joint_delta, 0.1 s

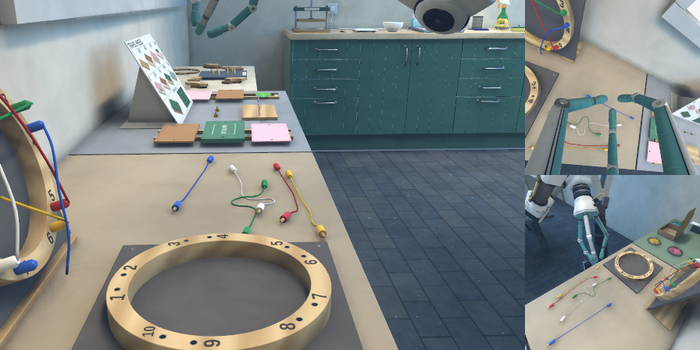R joints 25 57 6 107 -134 96 -75, 586 -486 1099, 56 -20 -80, -18 -98 12, 23, tips 0 -18 199, 16 9 200, -15 9 200. Torso joints 432. Base. Camera 506 465 1145, -2 -95 -32, -100 3 0

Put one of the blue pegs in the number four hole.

R497501502501501499501501t500500500i500500500m500500500 B500500500
